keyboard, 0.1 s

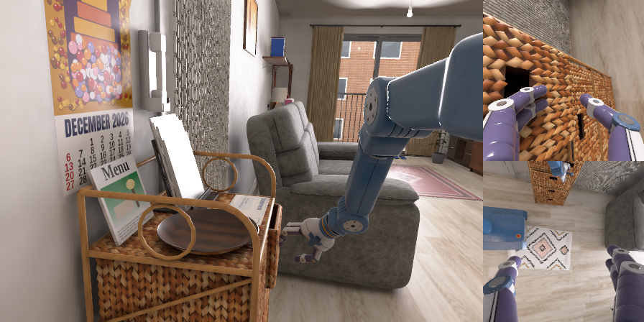R 765 -85 584, -30 91 28, 12 -26 96, 126, tips 0 -75 146, 12 74 147, -12 74 147. L 155 440 850, -50 68 54, 70 68 -23, 49, tips 0 34 146, 12 -33 146, -12 -31 146. Camera 1139, 1 22 98, 100 -3 0

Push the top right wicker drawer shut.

L> a6 w1 z4
